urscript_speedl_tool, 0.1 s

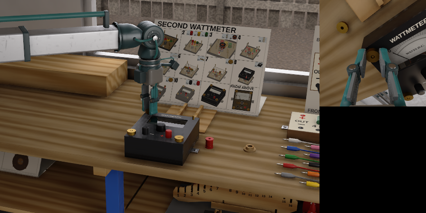R -27 616 1503, 0 100 0, 63 0 -77, 22. Base. Camera 702, 0 38 93, 100 -1 0

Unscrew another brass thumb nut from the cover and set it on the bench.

speedl(in_tool([0.000, 0.000, 0.000, 0.01, -0.08, -2.23]), a=5)
rq_move(220)
set_base([0.000, 0.000, 0.00])
